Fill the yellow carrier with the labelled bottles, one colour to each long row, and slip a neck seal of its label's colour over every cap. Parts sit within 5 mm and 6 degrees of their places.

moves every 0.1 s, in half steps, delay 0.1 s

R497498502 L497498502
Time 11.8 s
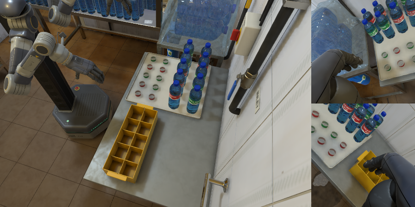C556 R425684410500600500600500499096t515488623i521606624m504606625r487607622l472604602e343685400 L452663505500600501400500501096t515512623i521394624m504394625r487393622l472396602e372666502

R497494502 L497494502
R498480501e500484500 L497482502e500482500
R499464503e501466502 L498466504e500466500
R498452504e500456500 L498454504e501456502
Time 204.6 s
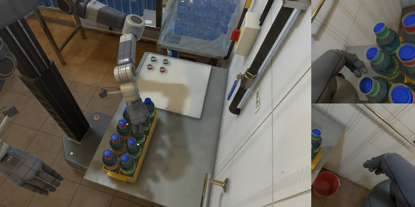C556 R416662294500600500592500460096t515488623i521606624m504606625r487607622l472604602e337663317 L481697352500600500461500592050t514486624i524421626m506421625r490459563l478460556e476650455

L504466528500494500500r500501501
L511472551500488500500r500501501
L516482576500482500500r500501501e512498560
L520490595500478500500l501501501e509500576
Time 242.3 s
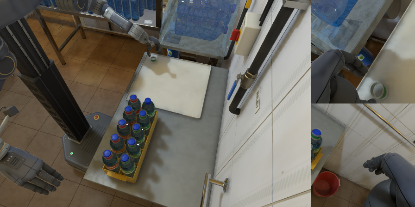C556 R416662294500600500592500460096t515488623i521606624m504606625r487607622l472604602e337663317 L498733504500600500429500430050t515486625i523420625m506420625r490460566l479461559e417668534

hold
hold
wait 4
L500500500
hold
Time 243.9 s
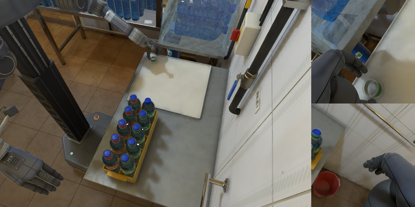C556 R416662294500600500592500460096t515488623i521606624m504606625r487607622l472604602e337663317 L497740504500600500429500429050t515486625i523420625m506420625r490460566l479461559e417670533

L498518501t501488498i500505499m500505498r500500499l500500499
Lt500498500i500502500m500502500r500500501l500500501
Lt500497499i500502500m500502500
L498500501t501482495i499511498m500511498r500500499l500500499
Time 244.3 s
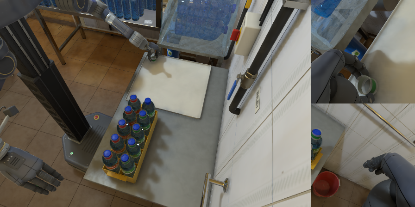C556 R416662294500600500592500460096t515488623i521606624m504606625r487607622l472604602e337663317 L497744504500600500429500429033t515476624i523427625m506427624r490460565l479461559e417672531

L498498501t504465487i498519495m499519494r500500497l501500497
L498486501t504463484i498519494m499519492
L498468501t503469487i498516495m500517493r500500497l501499497e504486511
L499446498t502472490i498515496m500516494r500500497e505478516
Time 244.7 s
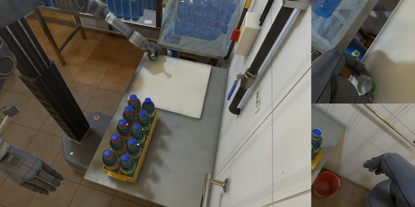C556 R416662294500600500592500460096t515488623i521606624m504606625r487607622l472604602e337663317 L497743504500600500429500429026t516472623i523432625m505430625r491460564l479461557e417672532

L498424497500502500500t501478493i499512497m500513496l500500498e504474519
L497408488500508500500t501483495i499509498m500510497r499500497l500500498e507470519
L497402474500512500500t500488497i499505499m500508498l500500498e515468519
L497404455500518500500t500492498i499503499m500506498r500499497l500499498e526470513
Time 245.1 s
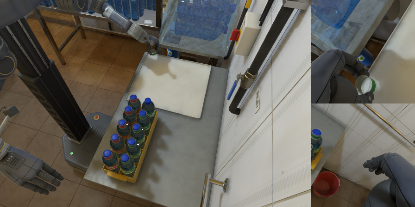C556 R416662294500600500592500460096t515488623i521606624m504606625r487607622l472604602e337663317 L497727503500600500428500431027t516473624i524432625m506430625r490460560l479460555e418666536

L495412440500526500500t499494499i500502500m500505499l500499498e535470508
L494422430500530500500t499495499i500501500m500504499r500499498l500499498e543472503
L495434424500534500500t500493499i500502500m500505499r499499499
L495446420500536500500m500505498l500499499
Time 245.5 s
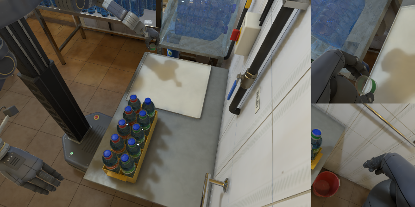C556 R416662294500600500592500460096t515488623i521606624m504606625r487607622l472604602e337663317 L497708490500600500416500445029t515474624i524432625m506430625r490459557l479459552e425659538

L495454420500534500500t500491498i499503499m500506498r500499499
L495462420498534501500t500492498r500498499e559484482
L494468418498536501500t500493499e558482480
L495472420500536500500t500491498e557486474
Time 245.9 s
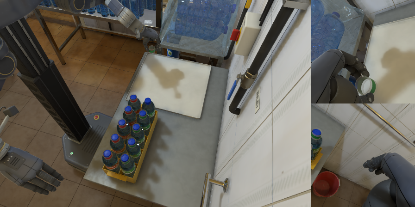C556 R416662294500600500592500460096t515488623i521606624m504606625r487607622l472604602e337663317 L496697472500600500405500469029t515475624i524431625m506430625r490458556l478458551e437656535

L493474421500534500500t501489497i500505499m500506498e556488470
L493478421500534500500e554490466
L495480420498534501500t501490498e552490463
L494482418498534501500t500489497m500507498e551490461
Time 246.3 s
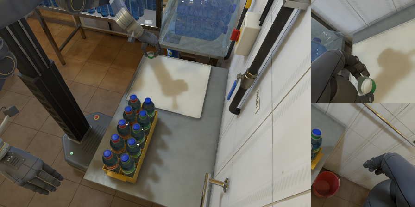C556 R416662294500600500592500460096t515488623i521606624m504606625r487607622l472604602e337663317 L495691454500600501400500496028t515474624i524432625m506430625r490457556l478458551e450653528

L493486421499534498500t500488497i499505499e548490459
L495486420499536498500e545490458
L495488420498536501500e543490454
L495490420498534501500e541490451
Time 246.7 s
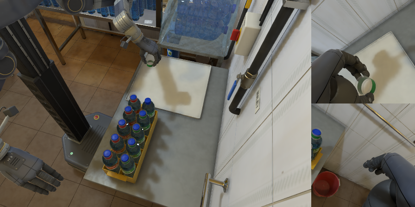C556 R416662294500600500592500460096t515488623i521606624m504606625r487607622l472604602e337663317 L494688435500600501403500523028t515474624i524432625m506430625r490457556l478458551e461651519

L493492421499534498500e536490451
L493492421499534498500e534490450
L493492421498534501500e532490447
L496494421498534501500e528492449
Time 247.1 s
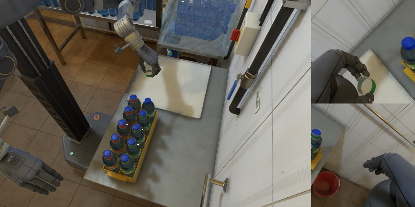C556 R416662294500600500592500460096t515488623i521606624m504606625r487607622l472604602e337663317 L494686417500600501412500548028t515474624i524432625m506430625r490457556l478458551e470648507

L497494423497534499500e525492447
L495496427499532498500e521494449
L494498434499530498500e518494451
L497498446497524499500t501489498e512494461
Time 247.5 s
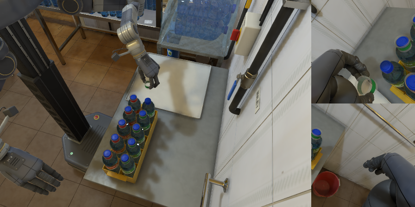C556 R416662294500600500592500460096t515488623i521606624m504606625r487607622l472604602e337663317 L493685399500600501427499569028t515474624i524432625m506430625r490457556l478458551e476646495

L498498460498518501500
L495498468498514501500
L497498474499512498500
L499498487499508498500t501490498i499504500m500506498
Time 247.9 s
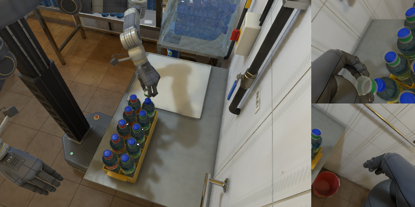C556 R416662294500600500592500460096t515488623i521606624m504606625r487607622l472604602e337663318 L492685388500600500439499579028t515475624i524432625m506431625r490457556l478458551e478645488

Lt501491498
Lt501492498i499503499m500505498
Lt501493499i499503499m500505499
Lt500494499i499502499m501504499r500500501
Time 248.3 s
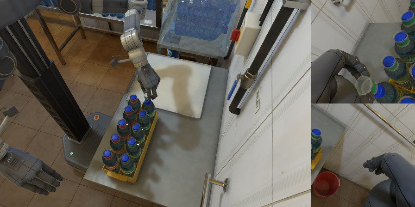C556 R416662294500600500592500460096t515488623i521606624m504606625r487607622l472604602e337663318 L492685386500600500442500581028t516475624i524432625m506431625r490457556l478458551e479645486

Lt500493499l501501501
L498500504
Lt500492498m500504499
hold
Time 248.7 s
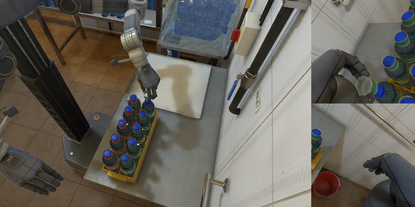C556 R416662294500600500592500460096t515488623i521606624m504606625r487607622l472604602e337663318 L492685386500600500442500581029t516475624i523431625m507431625r490457557l479459552e479645486

hold
L499510505t500492498i499503499m500505498
L499522503t500490498i499504499m500506498r500500499
L499528503t500489498i499505500l500499499
